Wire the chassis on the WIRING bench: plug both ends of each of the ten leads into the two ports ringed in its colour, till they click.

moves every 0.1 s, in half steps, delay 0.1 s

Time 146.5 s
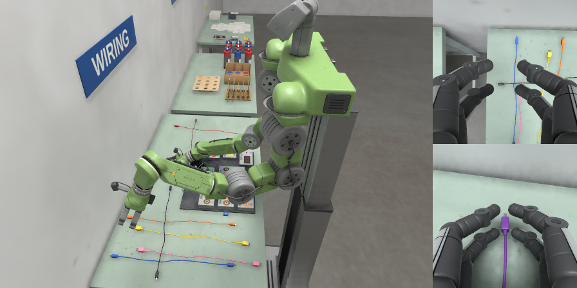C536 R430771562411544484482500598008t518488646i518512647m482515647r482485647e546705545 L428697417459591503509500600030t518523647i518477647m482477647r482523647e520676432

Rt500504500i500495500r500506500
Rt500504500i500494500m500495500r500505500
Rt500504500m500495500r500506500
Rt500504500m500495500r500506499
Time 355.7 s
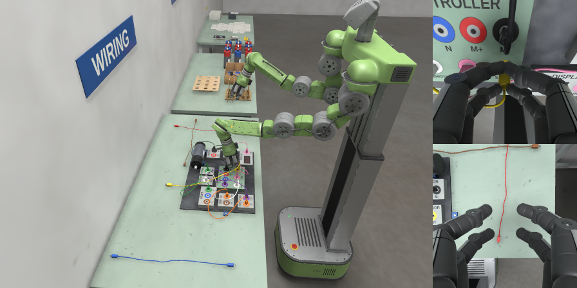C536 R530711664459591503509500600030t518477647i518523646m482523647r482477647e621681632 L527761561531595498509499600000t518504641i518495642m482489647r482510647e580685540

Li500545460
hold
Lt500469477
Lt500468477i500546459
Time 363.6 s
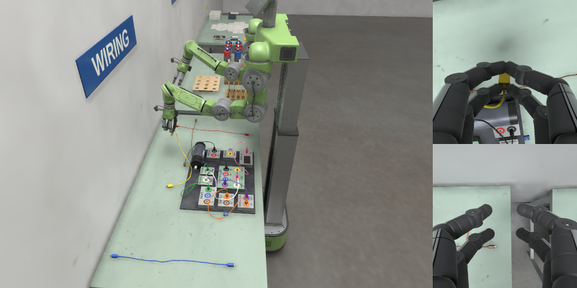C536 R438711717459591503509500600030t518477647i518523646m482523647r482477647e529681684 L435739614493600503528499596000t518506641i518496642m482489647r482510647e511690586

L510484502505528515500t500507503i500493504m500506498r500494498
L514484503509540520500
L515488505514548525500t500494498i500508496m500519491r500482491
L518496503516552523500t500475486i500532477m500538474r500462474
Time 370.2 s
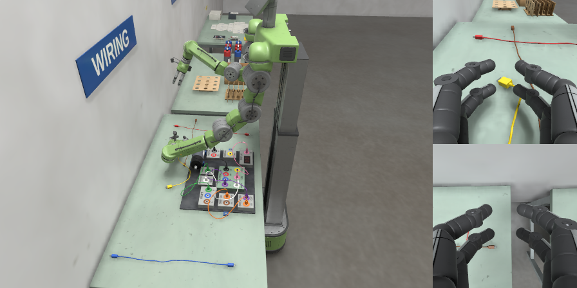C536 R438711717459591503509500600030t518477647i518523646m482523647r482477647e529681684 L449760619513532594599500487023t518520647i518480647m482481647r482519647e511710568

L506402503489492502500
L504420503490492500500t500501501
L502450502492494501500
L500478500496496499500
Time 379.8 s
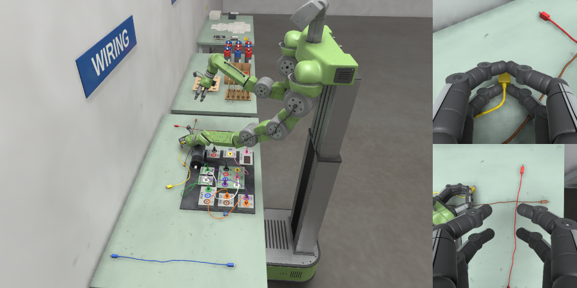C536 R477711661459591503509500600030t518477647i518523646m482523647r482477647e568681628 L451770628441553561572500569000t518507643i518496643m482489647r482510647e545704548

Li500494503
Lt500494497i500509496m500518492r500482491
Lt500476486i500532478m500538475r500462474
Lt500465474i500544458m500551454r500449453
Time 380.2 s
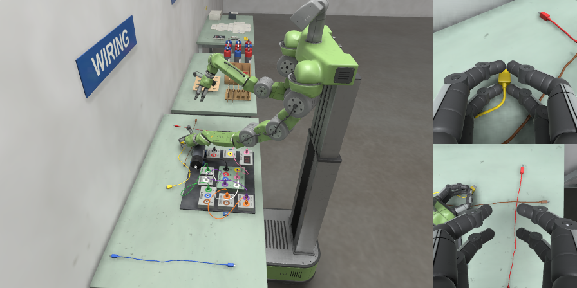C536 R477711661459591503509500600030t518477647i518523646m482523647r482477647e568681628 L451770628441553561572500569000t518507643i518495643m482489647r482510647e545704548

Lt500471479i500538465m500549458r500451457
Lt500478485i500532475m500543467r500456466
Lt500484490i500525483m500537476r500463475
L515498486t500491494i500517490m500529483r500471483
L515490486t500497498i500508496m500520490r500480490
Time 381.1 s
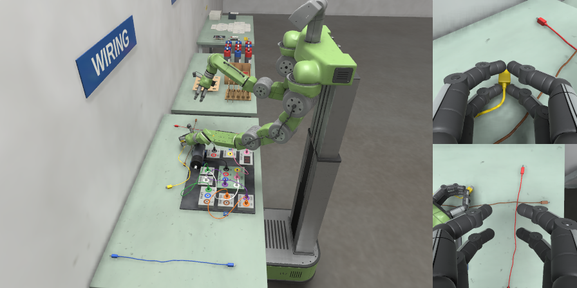C536 R476711660459591503509500600030t518477647i518523646m482523647r482477647e568681627 L453765626442551563573500568003t518511643i518492644m482489647r482510647e548706545

L500442502493522493500t500479488i500529481m500534478r500466478
L497432504488526490500t500466477i500544462m500549458r500451458
L498414498482530489500t500470477i500539463m500551454r500450454
L501404492478534488500t500476483i500533472m500546463r500455463
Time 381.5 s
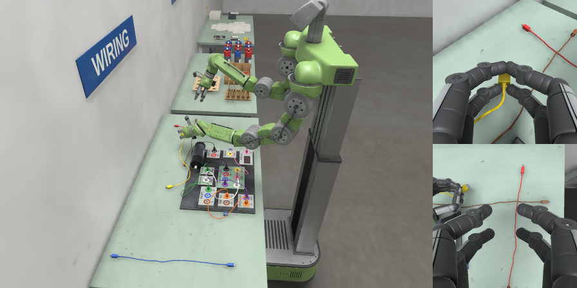C536 R477711660459591503509500600030t518477647i518523646m482523647r482477647e568681628 L453754626453557567582500558000t518506641i518496642m482489647r482510647e546704543

L505398485474536487500t500483488i500526481m500540472r500461472
L510394479470536486500t500489493i500519488m500533480r500468480
L514396470464538487500t500495497i500510494m500524487r500476487
L515394464461540491500t500502500i500501500m500515493r500486493
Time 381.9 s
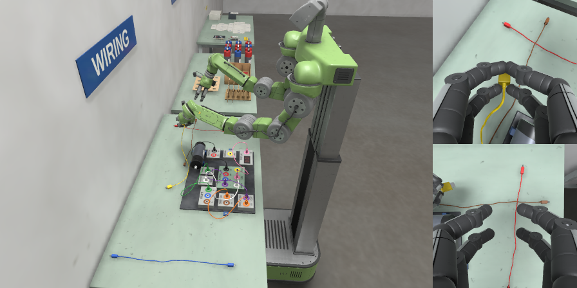C536 R477711660459591503509500600030t518477647i518523646m482523647r482477647e568681628 L455731624478575563595501532000t518506641i518496642m482489647r482510647e538691545

L516396458457542492500t500507503i500493504m500506498r500494498
L519404451454542494500i500493504
L518412444454540498500t500497500i500503499m500513494r500487494
L519422439453538501500t500478489i500528481m500534478r500466478e475416526
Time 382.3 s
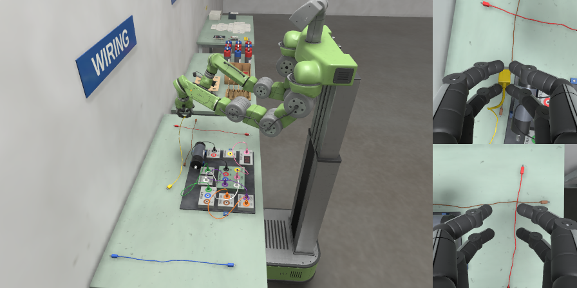C536 R477711661459591503509500600030t518477647i518523646m482523647r482477647e568681628 L459712614498591541600502501006t518512644i518490645m482489647r482510647e528670550

L518434434452538505500t500466476i500544461m500549457r500451457e485440526
L515446430452538507500t500470477i500540463m500551454r500450454e492454523
Re498500502 L511458427451538511500t500476483i500533473m500546463r500455463e507466518
L510466423452536516500t500483488i500526481m500540472r500461472
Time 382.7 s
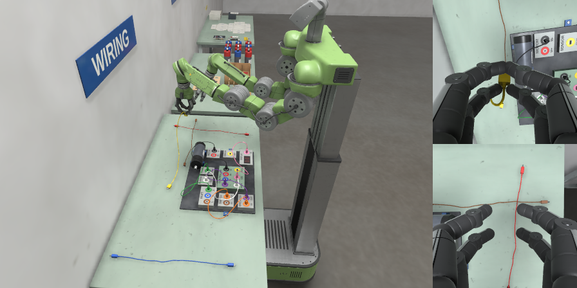C536 R477711661459591503509500600030t518477647i518523646m482523647r482477647e568680628 L462699599500600509596503472000t518505641i518496642m482489647r482510647e526657554

L511472417454536518500t500489493i500519488m500532480r500468480
L508476410458538521500t500495497i500510495m500524487r500476487
Re498502502 L508478402461540523500t500501500i500501500m500515493r500486493e547542476
L507478396465540524500t500507503i500492504m500506498r500494498e554546463
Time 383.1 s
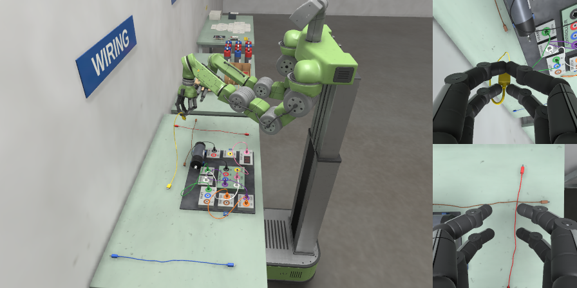C536 R477711661459591503509500600030t518477647i518523646m482523647r482477647e568680628 L462694581483597481583504445000t518507641i518496642m482489647r482510647e532659553

L506480414472530519500i500493504e547536468
L504486444481518513500t500497500i500503499m500513494r500487494e530520479
L503492474491508506500t500478489i500529482m500534478r500466478e514506490
L501498492t500466476i500544461m500549457r500451457e504502499
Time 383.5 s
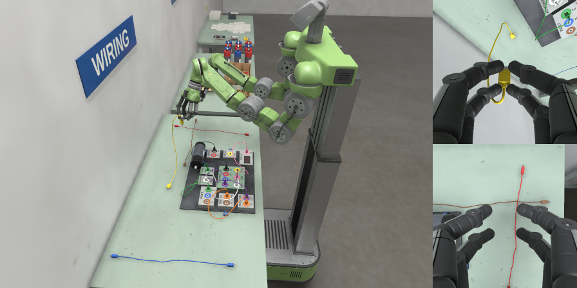C536 R477711660459591503509500600030t518477647i518523646m482523647r482477647e568681628 L463690566467590471570503429000t518509643i518494644m482489647r482510647e542667546

Lt500470477i500540462m500551454r500450454e500500502
Lt500476483i500533472m500546463r500455463
L503498496t500483488i500527481m500540472r500461472
Lt500489493i500519488m500532480r500468480
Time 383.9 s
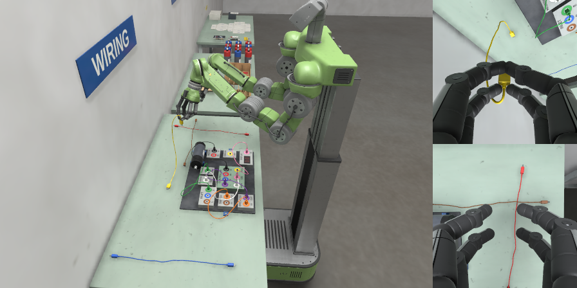C536 R477711661459591503509500600030t518477647i518523646m482523647r482477647e568681628 L462690566467589470570503429000t518505641i518496642m482489647r482510647e542667546

Lt500495497i500510494m500524487r500476487 B494498500
Lt500501500i500501500m500515493r500486493 B482494500
Lt500507503i500493504m500506498r500494498 B467489500
B456485500
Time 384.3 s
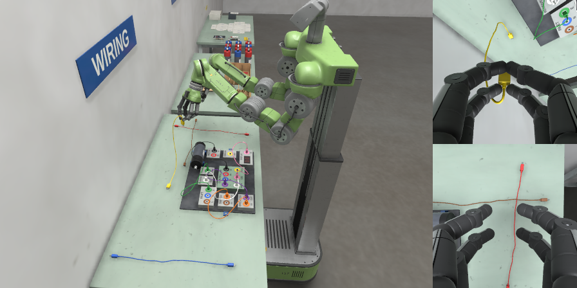C536 R480712661460592504509500600030t518477647i518523646m482523647r482477647e571681628 L465691566467590470570502429000t518508642i518495643m482489647r482510647e545667547

Lt500502500i500497501m500508496r500492496 B451483499
Lt500482491i500523485m500531482r500470482 B455485499
Lt500468479i500541465m500547462r500454462 B466489500
Lt500469476i500540461m500551452r500449452 B482494500
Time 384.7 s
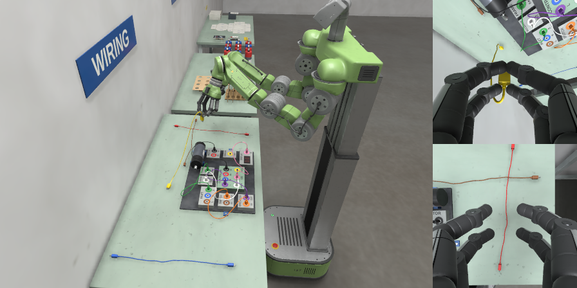C536 R504710667458591503509500600030t518477647i518523646m482523647r482477647e592681633 L490688573466589470570503429000t518506641i518496642m482489647r482510647e566667552

Lt500476482i500534471m500547461r500453461
Lt500482488i500527480m500541470r500459470
Lt500489493i500520487m500534478r500466478
Lt500495497i500511494m500526486r500474486
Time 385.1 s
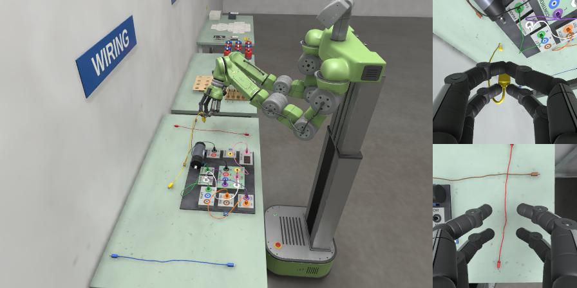C536 R503712667460591504509500600030t518477647i518523646m482523647r482477647e595681635 L489691572467590470570502429000t518505640i518496641m482489647r482510647e569667553

Lt500501500i500503499m500517492r500484492
Lt500506503i500493504m500506497r500494497
Lt500506503i500493504
Lt500504502
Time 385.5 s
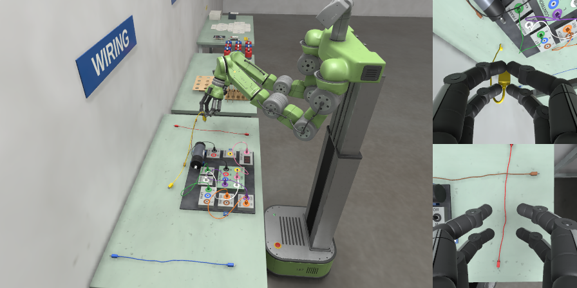C536 R505711668459591503509500600030t518477647i518523646m482523647r482477647e596681634 L491689573466589470570503429001t518510642i518493644m482489647r482510647e570667553

Lt500484493i500521488m500529484r500472484
Lt500469480i500541467m500545464r500455464
Lt500467475i500543459m500552452r500449452
Lt500473479i500537466m500549457r500451457
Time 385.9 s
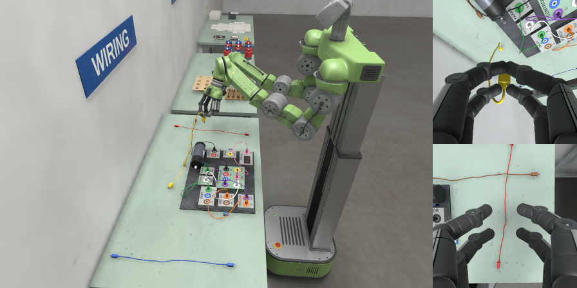C536 R504711667459591503509500600030t518477647i518523646m482523647r482477647e595681635 L489690572467589470570502429000t518505641i518496642m482489647r482510647e569667553

L508496499t500480485i500531475m500544466r500456466
L523506494498506500500t500486491i500524483m500538475r500463475
L544520484494516501500t500492495i500516490m500530482r500470482
L563534477491524502500t500498498i500507496m500521489r500479489
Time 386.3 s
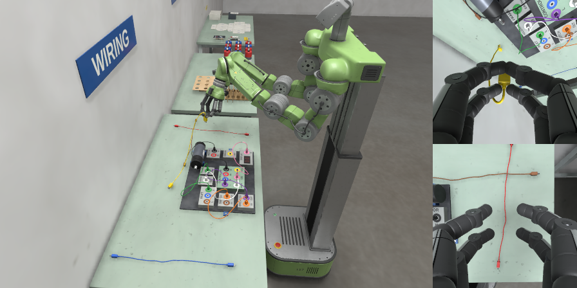C536 R505711668459591503509500600030t518477647i518523646m482523647r482477647e596681635 L492690572466589470569502428000t518505640i518496642m482489647r482510647e571668552

Re498498502 L578542472493528505500t500504502i500498502m500512495r500489495e574580463
Re498496500 L585550471495530505500t500506503i500493504m500506498r500494498e579592456
L585558471495532503500t500505503
L580572474498534502500t500492497i500510495m500520490r500480490
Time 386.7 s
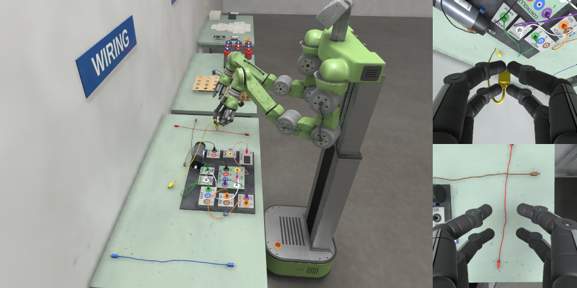C536 R504711667459591503509500600030t518477647i518523646m482523647r482477647e596681635 L509700567456586475551501414003t518511643i518492644m482489647r482510647e587684544

L576586475498538500500t500475486i500534476m500540473r500461473
L574598475500540498500t500464473i500545456m500552451r500449451
L569606478501542494500t500472479i500538466m500549457r500451457
R502498498 L559612480502544490500t500478485i500532475m500544466r500456466
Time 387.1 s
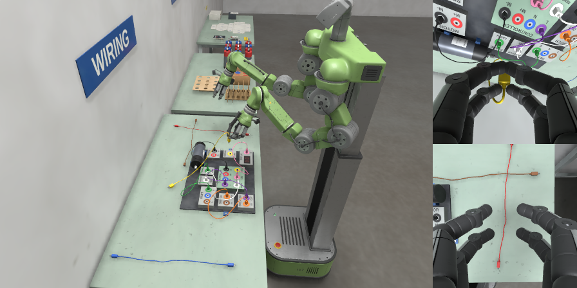C536 R504711667459591503509500600030t518477647i518523646m482523647r482477647e596681635 L524719562450586488524500403000t518505641i518496642m482489647r482510647e607700530

L544616484501546486500t500485491i500525483m500538475r500463475
L528594489501538486500t500491495i500517490m500530483r500470483
L513560494500524490500t500498498i500508496m500521489r500479489
L504528499501512496500t500504501i500498501m500512495r500489495
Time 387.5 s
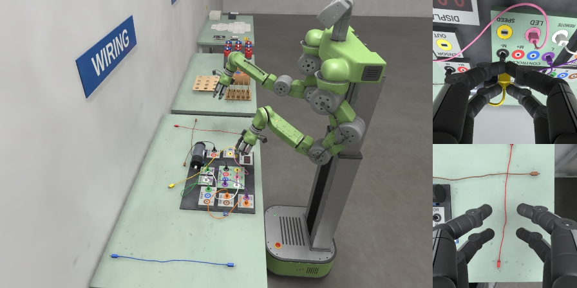C536 R505711667459591504509500600030t518477647i518523646m482523647r482477647e596681635 L533741560457590502495500400000t518506641i518496642m482489647r482510647e621707519

L502510498t500507503i500493504m500506498r500494498
hold
Lt500492497i500511495m500520490r500480490
Lt500474485i500534475m500539472r500461472
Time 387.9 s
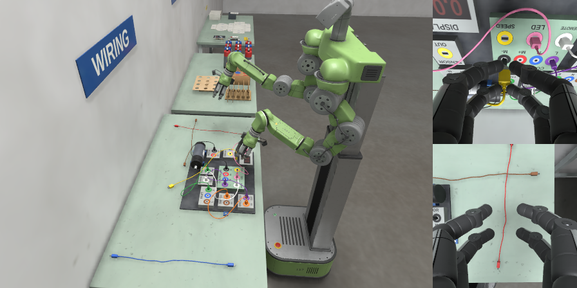C536 R504711668459591503509500600030t518477647i518523646m482523647r482477647e596681635 L533744560458591504491500400006t518512644i518490646m482489647r482510647e622708519

Lt500464473i500545455m500552451r500449450
Lt500472479i500538465m500549457r500451456
Lt500478485i500531475m500544466r500456466
L502500500t500484490i500524483m500538475r500463474
Lt500491494i500516490m500530482r500470482
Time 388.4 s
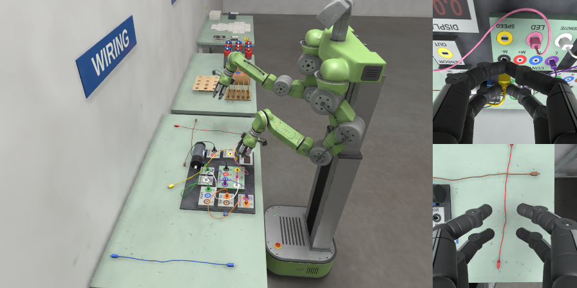C536 R504711667459591503509500600030t518477647i518523646m482523647r482477647e596681635 L533744560458591504491500400000t518505641i518496642m482489647r482510647e622708519

L502498500t500497498i500508496m500521489r500479489
Lt500504501i500498501m500512495r500488495
Lt500507503i500493504m500506498r500494498
hold
Lt500502502i500497502
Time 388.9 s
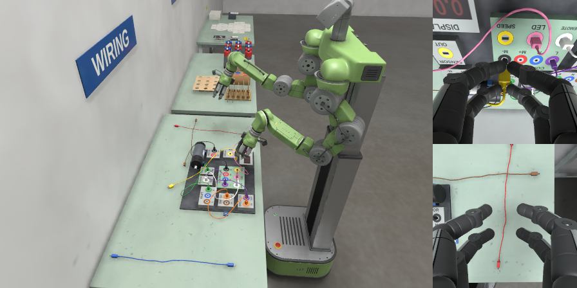C536 R504711667459591504509500600030t518477647i518523646m482523647r482477647e596681635 L533744560458591504491500400004t518511643i518492645m482489647r482510647e622708519

Lt500482492i500523486m500529483r500471483
Lt500467480i500542466m500545464r500455463
Lt500466474i500543458m500552451r500449450
Lt500474481i500536470m500547461r500453460
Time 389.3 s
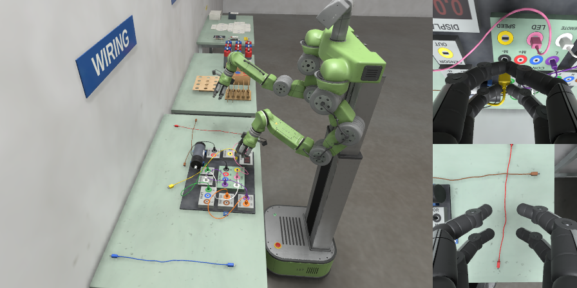C536 R504711667459591504509500600030t518477647i518523646m482523647r482477647e596681635 L533744560458591504491500400000t518505642i518496642m482489647r482510647e622708519

Lt500481486i500529478m500542469r500458469
L502504498t500487491i500522485m500535477r500465477
L509532498500502500500t500493495i500514492m500527485r500473484
L515564497502502500500t500499499i500504498m500517491r500483491
L515570497t500506502i500494503m500507496r500493496
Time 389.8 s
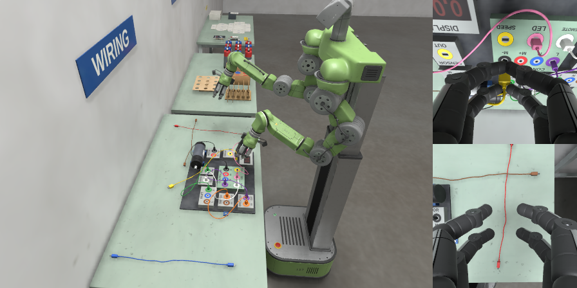C536 R504711667459591503509500600030t518477647i518523646m482523647r482477647e596681635 L533746560458591504491500400000t518506641i518496642m482489647r482510647e623709518

L509556498t500506503i500493504m500506498r500494498
L504538499t500504502m500506498
L502524498t500488494i500516491m500524487r500475487
L502516498t500471483i500538471m500542469r500458468
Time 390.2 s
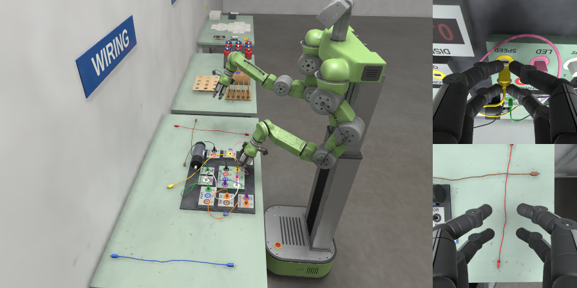C536 R504711667459591504509500600030t518477647i518523646m482523647r482477647e596681635 L535759560458591505491501400006t518512644i518490646m482489647r482510647e626711516

L502516498t500465474i500544457m500552451r500449450
L502514498t500473481i500537468m500548459r500452458
L504514499t500480486i500531476m500543468r500457467
Lt500486491i500524484m500536476r500464476
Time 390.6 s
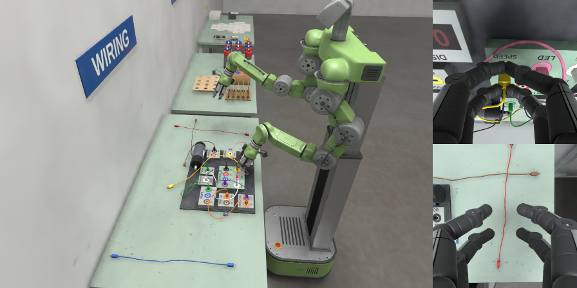C536 R504711667459591503509500600030t518477647i518523646m482523647r482477647e596681635 L535762560457590505491501400000t518504641i518496642m482489647r482510647e627712516

L503510496500500498500t500492495i500515491m500528484r500472483
Lt500499499i500506497m500519491r500481490
Lt500505502i500497502m500510496r500491496
Lt500507503i500493504m500506498r500494498
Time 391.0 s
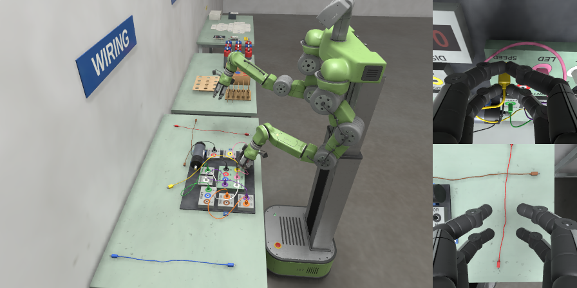C536 R505711667459591503509500600030t518477647i518523646m482523647r482477647e595681635 L535762560457590506491502400000t518506641i518495642m482489647r482510647e627712516

Lt500505502i500494503
Lt500490495i500513492m500522488r500478488
L504512499t500473484i500536473m500541471r500459470
L504520499t500465474i500545457m500552452r500448451
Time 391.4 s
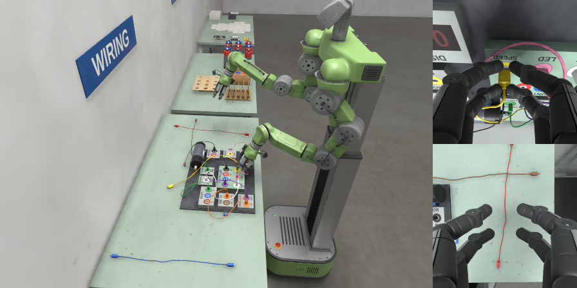C536 R505711667459591503509500600030t518477647i518523646m482523647r482477647e595681635 L535762560457590506491502400001t518510643i518493644m482489647r482510647e627712516

L504524499t500472480i500538467m500549457r500451457
L507530497t500479485i500531476m500544466r500456466
L505524497t500485490i500525484m500538475r500463475
Lt500491494i500517490m500530482r500470482
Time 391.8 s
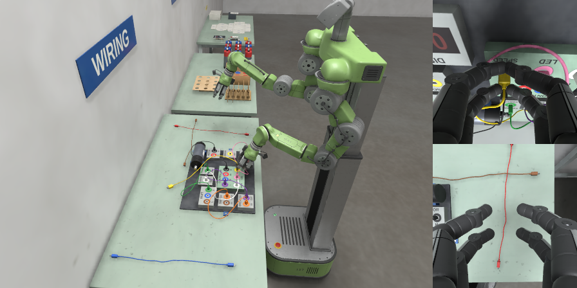C536 R505711667459591504509500600030t518477647i518523646m482523647r482477647e595681635 L535764560456590505491502400000t518505641i518496642m482489647r482510647e627712515

L503518496t500497498i500508496m500521489r500479489
L502508498t500503501i500498502m500512495r500488495
L502504498t500506503i500493504m500506498r500494498
hold
